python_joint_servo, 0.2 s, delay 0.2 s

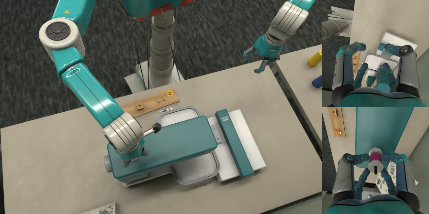R joints 79 57 -73 55 -86 90 -123, 582 -420 355, -1 -1 -100, 74 -68 0, 40, tips 0 -26 122, 27 0 122, 0 27 123, -27 0 123. L joints 90 39 -78 85 -83 87 119, 495 115 368, -1 0 -100, 57 82 0, 57, tips 0 35 123, 35 0 123, 0 -35 123, -35 0 123. Torso joints 586. Base. Camera 740 -418 1066, -32 19 -93, 46 89 2
right.servo_j([1.380, 0.990, -1.272, 0.955, -1.508, 1.566, -2.154])
right.gripper.move(0.040)
right.move_thumb(0.000, -0.026, 0.122)
right.move_index(0.027, 0.000, 0.122)
right.move_middle(0.000, 0.027, 0.123)
right.move_ring(-0.027, 0.000, 0.123)
left.servo_j([1.575, 0.681, -1.361, 1.481, -1.448, 1.514, 2.073])
left.gripper.move(0.057)
left.move_thumb(0.000, 0.035, 0.123)
left.move_index(0.035, 0.000, 0.123)
left.move_middle(0.000, -0.035, 0.123)
left.move_ring(-0.035, 0.000, 0.123)
torso.move(0.586)
base.move(0.000, 0.000, 0.000)

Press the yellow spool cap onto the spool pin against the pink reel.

right.servo_j([1.405, 0.966, -1.266, 1.155, -1.508, 1.576, -1.923])
right.gripper.move(0.063)
right.move_thumb(0.000, -0.038, 0.123)
right.move_index(0.038, 0.000, 0.123)
right.move_middle(0.000, 0.038, 0.123)
right.move_ring(-0.038, 0.000, 0.123)
